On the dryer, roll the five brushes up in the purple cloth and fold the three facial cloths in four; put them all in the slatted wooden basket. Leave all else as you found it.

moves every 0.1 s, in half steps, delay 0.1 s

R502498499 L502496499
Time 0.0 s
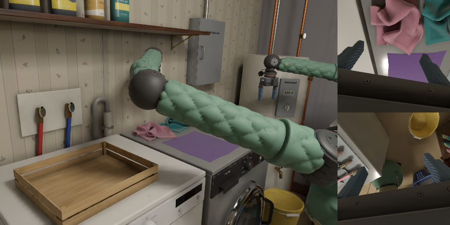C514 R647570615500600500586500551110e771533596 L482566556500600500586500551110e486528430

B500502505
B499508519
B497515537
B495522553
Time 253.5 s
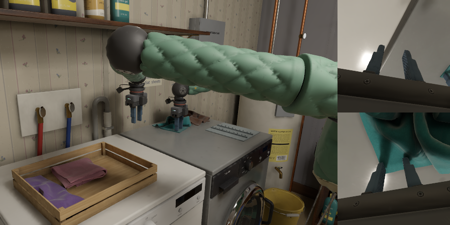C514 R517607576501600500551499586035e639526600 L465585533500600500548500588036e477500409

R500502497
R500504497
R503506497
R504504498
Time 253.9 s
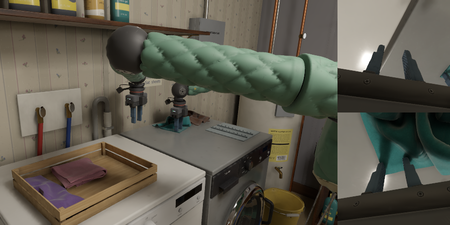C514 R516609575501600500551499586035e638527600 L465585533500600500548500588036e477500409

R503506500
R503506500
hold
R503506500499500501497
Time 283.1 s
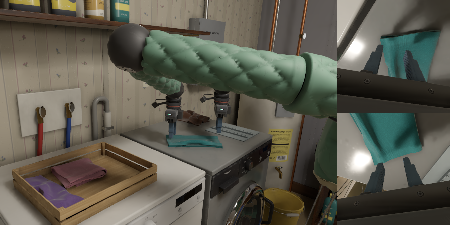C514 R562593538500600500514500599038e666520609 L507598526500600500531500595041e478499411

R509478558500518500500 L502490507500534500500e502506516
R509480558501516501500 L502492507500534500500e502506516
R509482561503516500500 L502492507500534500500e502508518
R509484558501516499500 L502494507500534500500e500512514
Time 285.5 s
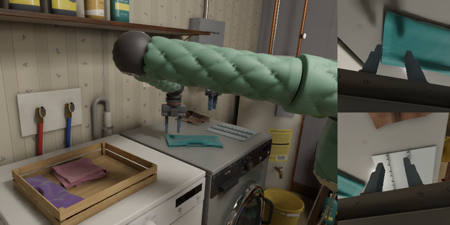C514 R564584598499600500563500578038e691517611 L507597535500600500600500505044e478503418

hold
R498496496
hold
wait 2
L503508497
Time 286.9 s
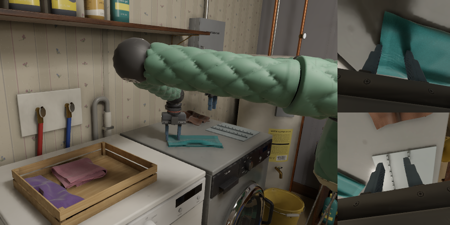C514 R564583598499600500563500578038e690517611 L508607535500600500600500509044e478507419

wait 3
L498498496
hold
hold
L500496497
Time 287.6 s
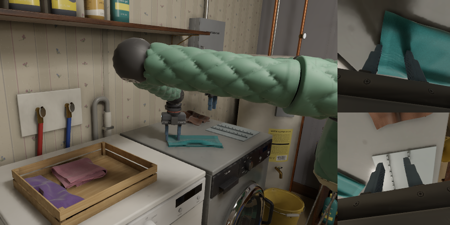C514 R564583598499600500563500578038e690517611 L507607535500600500600500509044e478507419

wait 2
L501500499
L500502497
L500504497
L500504497500500500497
L501504499
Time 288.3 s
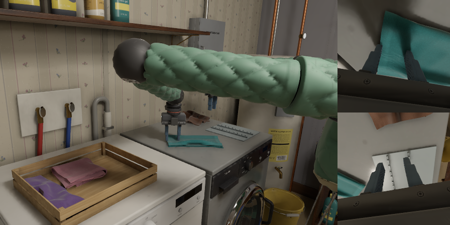C514 R564583598499600500563500578038e690517611 L507608535500600500600500509044e478507419

L500504497500500500496
L503504497500500500497
L504502498501500501496
L506502497501500501496
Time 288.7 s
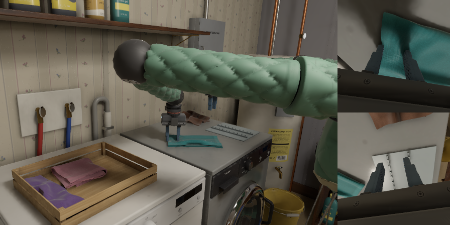C514 R564583598499600500563500578038e690517611 L508608535500600500600500509036e478508420

L506502497500500500496
L507504498500500500496
L507504498500500500496
L508502497500500500496
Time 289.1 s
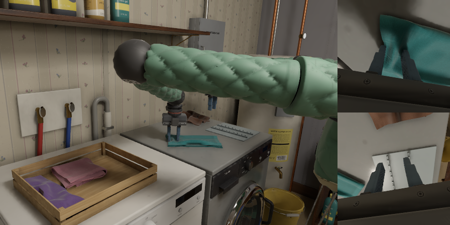C514 R564584598499600500563500578038e690517611 L509608535499600501600500509028e478508420

L507504496500500500496
L506504497500500500496
L506504497500500500496
L508504497500500500496
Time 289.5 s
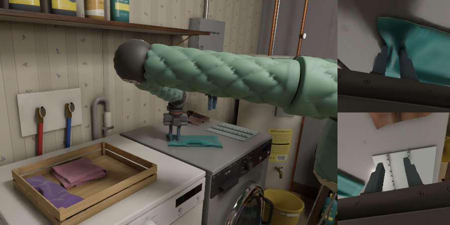C514 R564583598499600500563500578038e690517611 L510608535499600500600501509021e478508420

L508502497501500499496
L507504498501498499496
L506504497500498500496
L507504496
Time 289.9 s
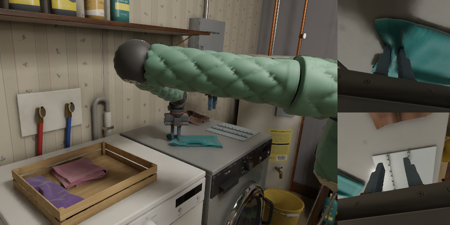C514 R564583598499600500563500578038e690517611 L511608536500600501600500510015e479508421

L507504496499500499496
L508504497
L506504497500500500497
L506504497
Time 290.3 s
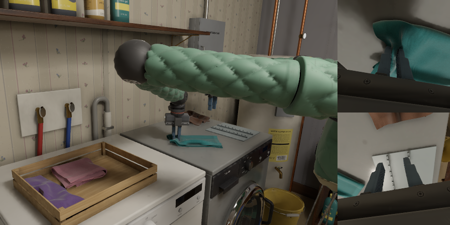C514 R564584598499600500563500578038e690517611 L512608536500600500600500510010e479508421

L503504497500500500497
hold
hold
hold
L501488496
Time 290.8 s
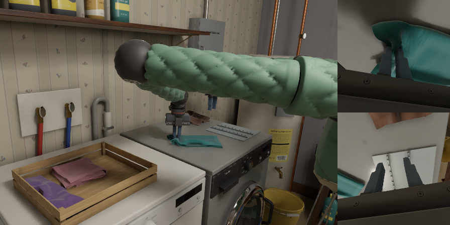C514 R564583598499600500563500578038e690517611 L512608536500600501600500510009e479508421

L503474494499498499500
L503464494499496499500
L501460493499494499500
L503456491501492499500
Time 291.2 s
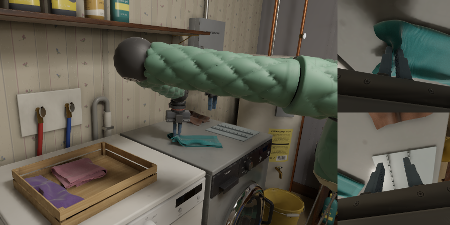C514 R564584598499600500563500578038e690517611 L513602535500600500599500512009e479505420

L504456487501490499500e501484496
L504452481500486500500
L505450477500484500500
L508448474500482500500
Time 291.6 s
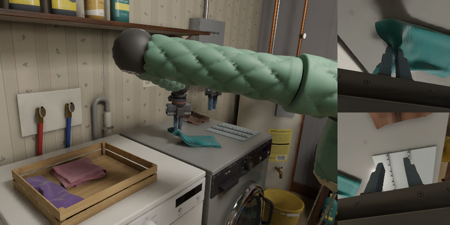C514 R564583598499600500563500578038e690517611 L513593532500600500598500521009e478500416

L506446470500482500500
L506446467499480499500e501474482
L507448466499480499500e501476482
L508446469500478500500
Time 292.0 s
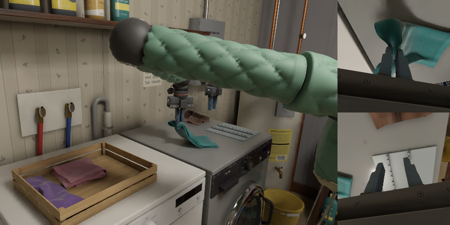C514 R564583598499600500563500578038e690517611 L515582526501600500594499534009e478494409

L506448467500478500500
L505446466500478500500
L505446463500478500500
L503446462500476500500e502478472
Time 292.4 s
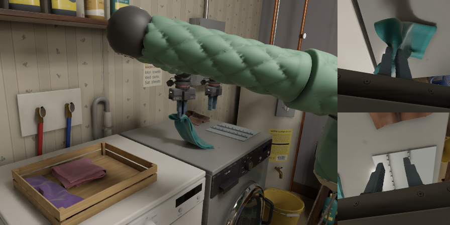C514 R564584598499600500563500578038e690517611 L516572520500600500588500548009e478489401

L500446459499476499500e503476470
L500446459499476499500
L502448460500476500500
L500450465500478500500
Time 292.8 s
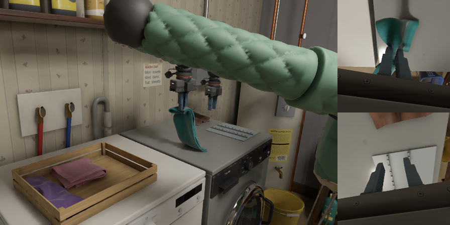C514 R564583598499600500563500578038e690517611 L516562512501600500578500562009e479483393

L500456467500482500500
L502460474500484500500
L502462477500486500500
L504466481499490499500e504488496
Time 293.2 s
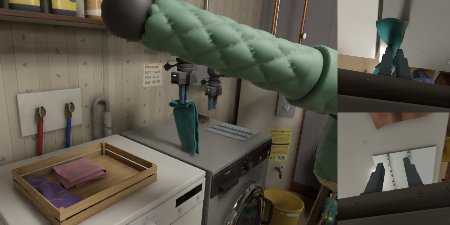C514 R564583598499600500563500578038e690517611 L516554507500600500570500571009e480480386

L504470484499492499500
L504482490500494500500
hold
L500496497
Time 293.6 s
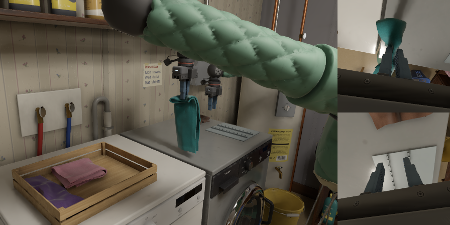C514 R564583598499600500563500578038e690517611 L517550505501600500568500574009e481478384

hold
hold
hold
hold
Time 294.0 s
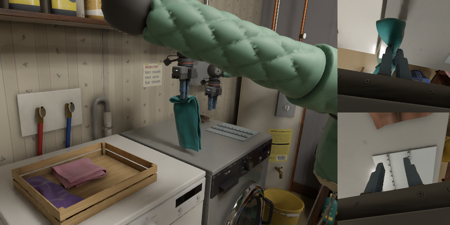C514 R564583598499600500563500578038e690517611 L516550505501600500568500574009e481478384

hold
hold
hold
hold
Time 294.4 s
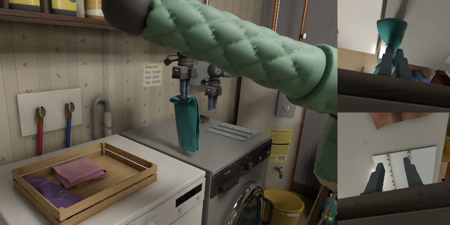C514 R564583598499600500563500578038e690517611 L516550505501600500568500574009e481478384

hold
hold
hold
hold
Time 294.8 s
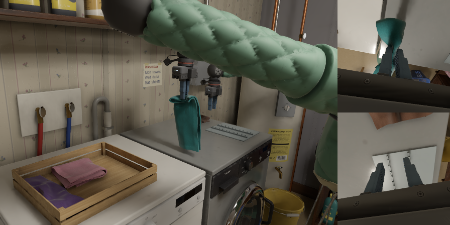C514 R564583598499600500563500578038e690517611 L516550505501600500568500574009e481478384

hold
hold
hold
hold
